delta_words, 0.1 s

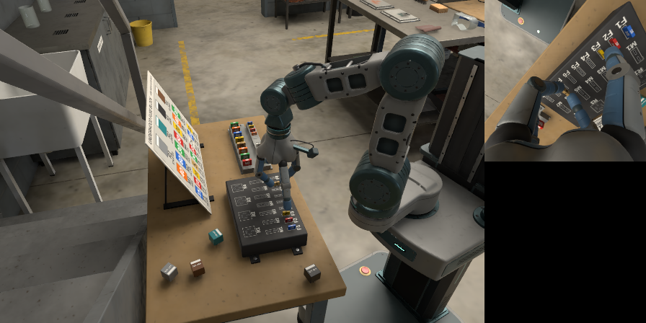R 66 659 745, -1 100 1, -98 0 -20, 14, tips 0 -15 157, 97 0 156, 0 18 157, -97 0 156. Base. Camera 745, -3 62 79, 100 5 0

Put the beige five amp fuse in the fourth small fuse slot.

R right 8 down 2 near 47 tipaway 0 close 13t500508496i500500500m500486493r500500500
